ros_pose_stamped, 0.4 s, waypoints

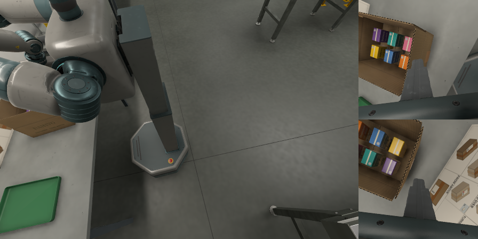R 761 -139 251, -6 16 -99, 93 37 0, 0. L 422 -157 253, 38 -6 -92, -83 -47 -31, 0. Base. Camera -153 550 840, -7 -48 -88, -97 24 -5
right_pose: {position: {x: 0.7608, y: -0.1387, z: 0.2508}, orientation: {x: -0.560, y: -0.824, z: -0.049, w: 0.070}}
right_gripper: {position: 0.0000}
left_pose: {position: {x: 0.4224, y: -0.1568, z: 0.2535}, orientation: {x: -0.839, y: 0.508, z: -0.182, w: 0.073}}
left_gripper: {position: 0.0000}
base: {forward: 0.0000, left: 0.0000, turn_left: 0.000}

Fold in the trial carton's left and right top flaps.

right_pose: {position: {x: 0.7498, y: -0.1423, z: 0.1998}, orientation: {x: -0.560, y: -0.824, z: -0.049, w: 0.071}}
left_pose: {position: {x: 0.4338, y: -0.1547, z: 0.2000}, orientation: {x: -0.837, y: 0.512, z: -0.181, w: 0.072}}
base: {forward: -0.0001, left: 0.0000, turn_left: 0.000}
